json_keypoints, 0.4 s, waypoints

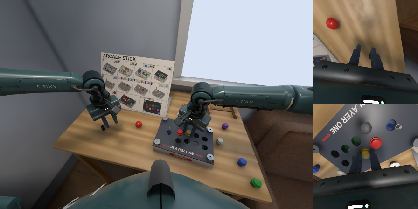R 405 -131 69, 1 0 -100, 62 78 0, 22. L 426 212 92, 0 -1 -100, -64 77 0, 27. Base. Camera 109 2 510, 72 2 -69, 3 -100 0
{"right": {"points": [404.3, -131.1, 188.9, 391.9, -147.4, 68.8, 418.0, -114.5, 69.0]}, "left": {"points": [426.2, 212.5, 211.7, 411.2, 229.8, 91.6, 441.3, 193.8, 91.8]}, "base": [0.0, 0.0, 0.000]}

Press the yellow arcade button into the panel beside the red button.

{"right": {"points": [404.7, -131.4, 189.9, 393.9, -145.0, 69.9, 416.0, -117.2, 70.0]}, "left": {"points": [428.0, 212.2, 211.4, 412.8, 229.4, 91.3, 442.9, 193.4, 91.5]}, "base": [-0.1, 0.1, 0.000]}
